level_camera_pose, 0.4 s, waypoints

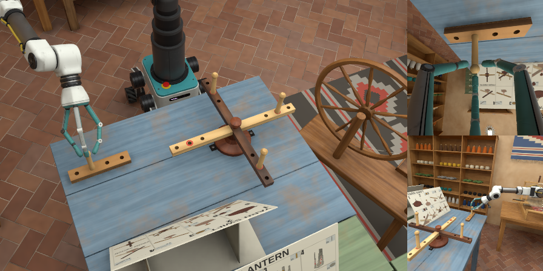R -304 1077 655, 22 64 -73, 92 -38 -6, 33, tips 0 -23 199, 20 12 199, -20 12 199. Base. Camera 1187, 4 83 56, 100 -5 0
R424769414522564427592462494033t500500500i500500500m500500500 B500500500

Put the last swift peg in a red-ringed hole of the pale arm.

R424769414522564426592462494024t500504500i498499500m502499500
